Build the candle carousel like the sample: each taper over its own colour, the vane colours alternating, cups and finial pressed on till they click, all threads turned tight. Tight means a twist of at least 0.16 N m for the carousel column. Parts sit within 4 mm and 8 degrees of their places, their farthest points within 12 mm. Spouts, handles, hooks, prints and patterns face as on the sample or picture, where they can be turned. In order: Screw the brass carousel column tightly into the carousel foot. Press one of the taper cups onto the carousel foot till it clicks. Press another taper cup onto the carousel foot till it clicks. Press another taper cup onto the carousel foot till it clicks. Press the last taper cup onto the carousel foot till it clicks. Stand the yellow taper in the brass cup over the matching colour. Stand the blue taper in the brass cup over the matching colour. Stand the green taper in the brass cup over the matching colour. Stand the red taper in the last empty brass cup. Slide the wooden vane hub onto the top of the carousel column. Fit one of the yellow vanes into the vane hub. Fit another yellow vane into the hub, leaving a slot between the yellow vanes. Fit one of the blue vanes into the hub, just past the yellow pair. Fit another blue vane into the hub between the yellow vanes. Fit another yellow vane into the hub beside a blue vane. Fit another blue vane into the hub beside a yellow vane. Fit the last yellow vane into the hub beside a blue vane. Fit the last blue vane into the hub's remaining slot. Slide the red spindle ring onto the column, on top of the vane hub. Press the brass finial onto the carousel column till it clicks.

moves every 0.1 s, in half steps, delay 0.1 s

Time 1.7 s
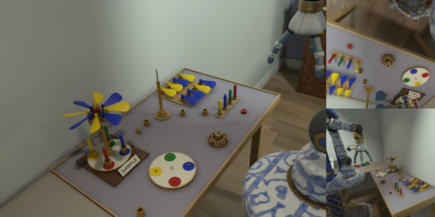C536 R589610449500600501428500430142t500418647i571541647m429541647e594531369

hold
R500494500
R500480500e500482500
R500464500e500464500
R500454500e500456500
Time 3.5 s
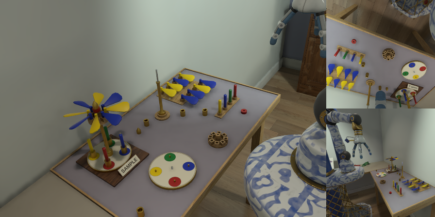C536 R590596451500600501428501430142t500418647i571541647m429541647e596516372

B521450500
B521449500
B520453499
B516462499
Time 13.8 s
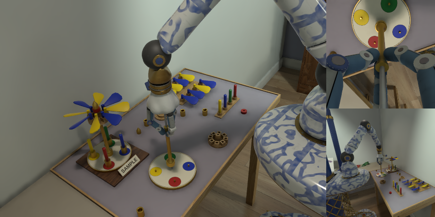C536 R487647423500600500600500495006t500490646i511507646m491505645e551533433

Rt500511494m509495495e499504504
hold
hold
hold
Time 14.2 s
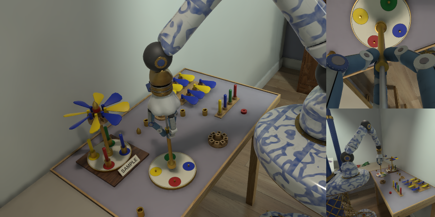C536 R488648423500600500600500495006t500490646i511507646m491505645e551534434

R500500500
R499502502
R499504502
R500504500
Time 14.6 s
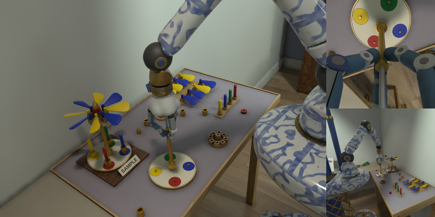C536 R488648423500600500600500495006t500490646i511507646m491505645e550534434

R501504498
R503506499
hold
hold
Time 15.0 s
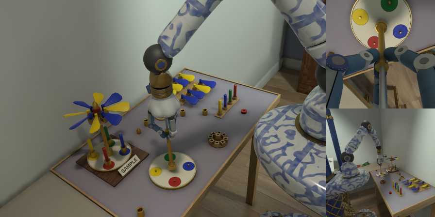C536 R488649423500600499600500495006t500490646i511507646m491505645e550535434

hold
R498500499
R498504499
R498506499
R498504499500506500500
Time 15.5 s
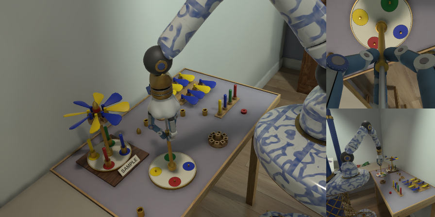C536 R487650423500600499600500495006t500490646i511507646m491505645e549535434

R498502499500536500500
R498502499500568500500
R498502499502592501500
R498502499500606500500
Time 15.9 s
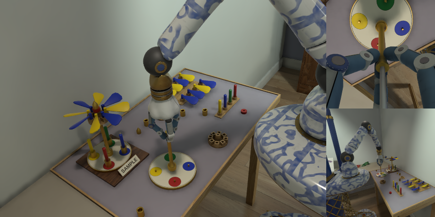C536 R487651423500600499595500469006t500490646i512506646m491506645e549535432

R498502499500612500500
R501500498500614500500i483492490m507494496
R501500498500614500500
R499502497500614500500m505494497
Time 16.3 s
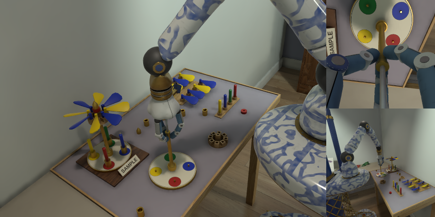C536 R487651423499600500543500410007t500490646i513504646m492506645e548533426

R501502496500614500500e492498461
R501500496500614500500
R501500496500612500500i482494490m505494497
R501502496500612500500
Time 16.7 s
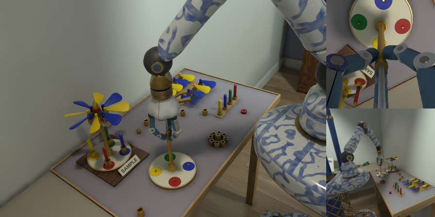C536 R487651423499600500460500408007t500489646i513504646m492505645e547532419

R499502494500612500500
R497500493500612500500
R497500493500614500500i483495491m506494496
R497502493500614500500
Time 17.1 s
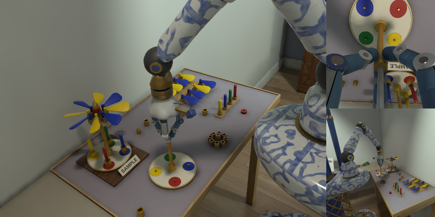C536 R488651423500600500405500468007t500488646i511504645m491504646e547532413

R497502493500616500500e493506464
R498500496499614502500t501513493i487495492m510495495
R498500496499614502500
R497500498500612500500i490493493m513495493
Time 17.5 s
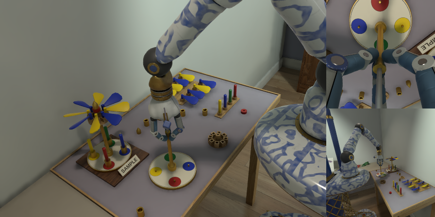C536 R488651423500600500414500551007t500489646i508506645m487504646e546533406

R497500498500612500500e492510461
R498500496500612500500
R498500496500614500500
R498500496500614500500
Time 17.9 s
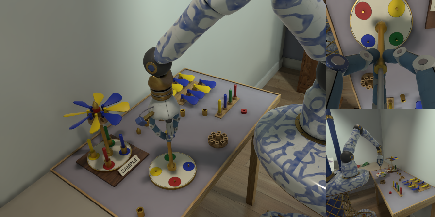C536 R488651423500600500480500598007t500490646i508507645m488505646e544535398

R499500497500612500500
R499500497502614501500t500510495i488491492m512492493
R499500497500614500500
R499500497500614500500e493522457
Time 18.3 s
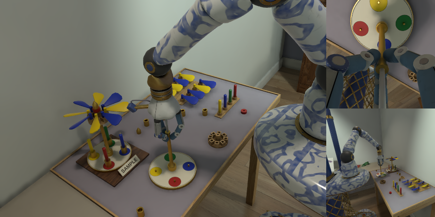C536 R487651423500600500560500580007t500491645i510507645m489507646e543537391

R499500497501612498500
R499500494501610498500i485493492m510490494
R499500494500602500500
R501500496500586500500i483495490m508489494
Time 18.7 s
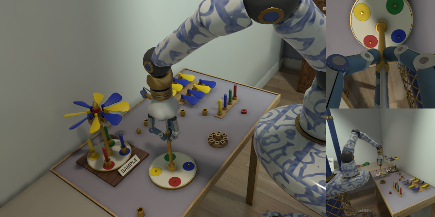C536 R487651423500600500600500508007t500491646i512505646m491508645e542542383

R501500496500550500500
hold
Ri481497490m508494495
R501500496
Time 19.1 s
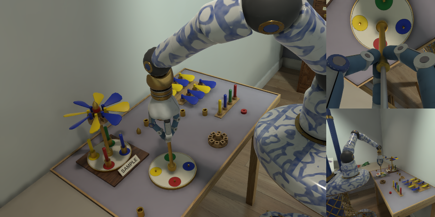C536 R487651423499600500595501468006t500491646i513505645m490503645e541544380

R501502496t500507496i487496493m507498497
Rt500502499i495499498m502499499
Rt500499500i501500500m499500500
Rt500498500
Rt500498500i501501500m498501500
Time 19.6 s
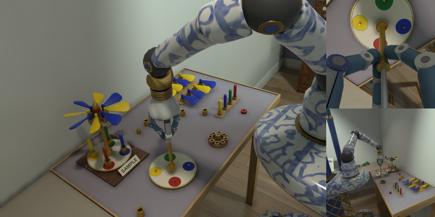C536 R487651423499600500595501468008t500490646i514505646m490503645e541544379

Rt500498500i501501500m497502500
Rt500496500i502502499m496502500
Rt500497500i502502499
Ri501502499
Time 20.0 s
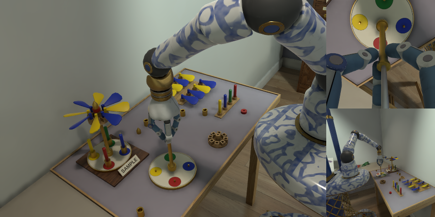C536 R487651422500600500595500468013t500487646i517506646m487504645e541544379

hold
R500500500500496500500t500495500i501503501m497503501
R500498500500466500500t500493500i502503501m496505501
R500496500500430500500i501502501
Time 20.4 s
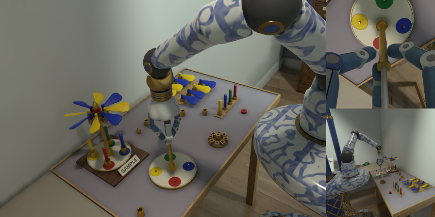C536 R487651422500600500596500472020t500483646i518509646m485506645e541544379

R502496501500404500500t500496501i500501501
R502498501500392500500m498502501
R500496500500388500500i500501500e507482533
R500496500499388502500
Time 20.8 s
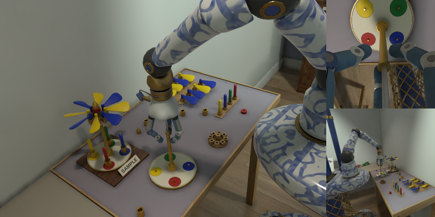C536 R487651422500600500590500543027t500478647i519510647m481510646e543540386

R500496500497386501500
R501496503500386500500
R499496502500388500500
R500496500500386500500
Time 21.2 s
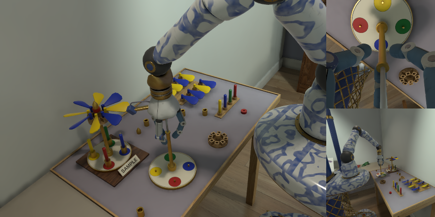C536 R487650423500600500526500596028t500478647i519511646m481511647e544536394

R502496501500386500500e506490528
R502496501498388499500
R500496500498388499500
R499496502500386500500
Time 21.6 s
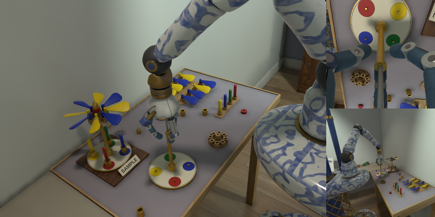C536 R487649422500600500445500583028t500478647i519511646m481511647e546534400

R500496500499386502500
R501498498498386499500
R500498500498386499500
R499496502500386500500
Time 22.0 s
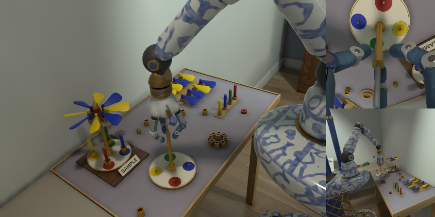C536 R487649422500600500401500512028t500478647i519511646m481511647e547532408

R502496501500388500500
R502496501500386500500e504498522
R500496500498386499500
R500496500498386499500
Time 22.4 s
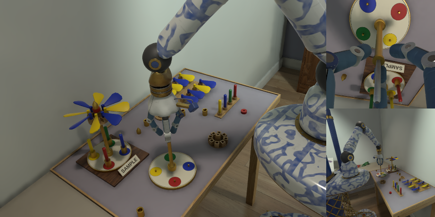C536 R487648423500600500425500434028t500478647i519511646m481511647e548531414

R500498500500386500500
R500498500500386500500
R500496500500386500500
R502496501500388500500
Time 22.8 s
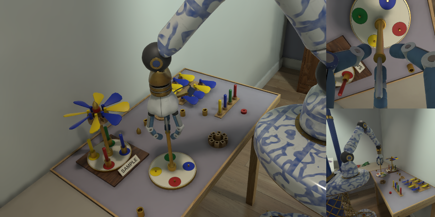C536 R487647422500600500502500400028t500478647i519511646m481511647e549531420

R500498500498386499500
R500498500498386499500
R499496502500386500500e504502522
R502496501500390500500t500503500i498499500m503499500
